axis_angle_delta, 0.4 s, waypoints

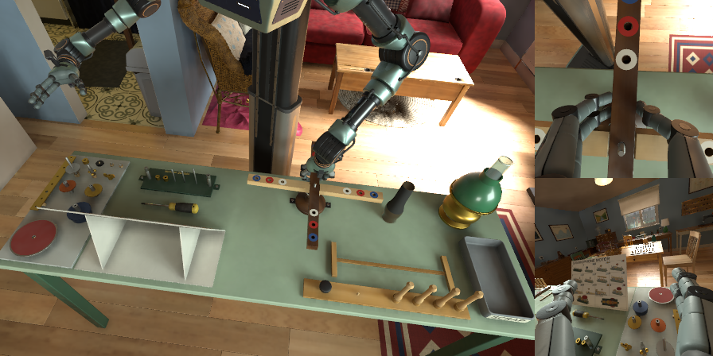R 487 -375 319, 60 79 -7, 78 -61 -17, 126, tips 0 -75 146, 12 74 147, -12 74 147. L 40 315 95, -27 -20 -94, -54 84 -2, 27, tips 0 23 145, 12 -22 146, -12 -22 147. Base. Camera 711 607 916, -52 -38 -76, -64 77 5

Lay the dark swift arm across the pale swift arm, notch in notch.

right position: 0.0 0.0 0.0; rotation: 0.63 0.78 0.02 0.1; index: 0.0 0.0 0.0; middle: 0.0 0.0 0.0
left position: 0.0 0.0 0.0; rotation: 0.54 -0.84 0.10 0.1; gripper: 4.1; thumb: 0.0 0.8 0.0; index: 0.0 -0.8 0.0; middle: 0.0 -0.8 0.0
base: 0.0 0.0 0.0
